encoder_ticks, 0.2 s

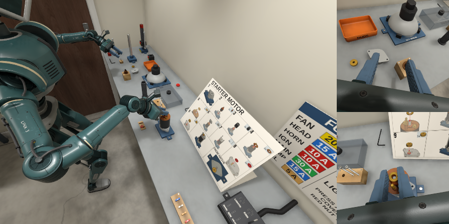R joints 44 68 -47 109 -125 48 27, 565 -323 148, 74 18 -64, 24 -97 0, 17. L joints -22 69 22 123 -100 44 -10, 455 334 163, 71 -41 -57, -50 -86 0, 49. Torso joints 412. Base. Camera 377 -803 673, 28 64 -71, 93 -37 3
2553,2823,1512,3283,621,2593,2358,17,1794,2831,2295,3447,912,2553,1938,49,412,0,0,2048

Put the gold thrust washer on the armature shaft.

2544,2823,1512,3281,614,2581,2362,15,1794,2831,2295,3446,912,2552,1938,49,412,0,0,2048
